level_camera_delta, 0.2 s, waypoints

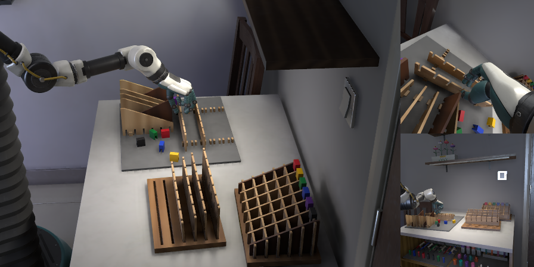R -70 982 1730, 4 100 0, 100 -4 8, 16, tips 15 32 125, 24 62 126, 7 62 125, -10 40 66, -22 39 59. Base. Camera 1067, -1 53 85, 100 1 0

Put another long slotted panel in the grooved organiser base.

R500512500499501499501t500500499i500501500m500500500r500500499l500500500 B500500501
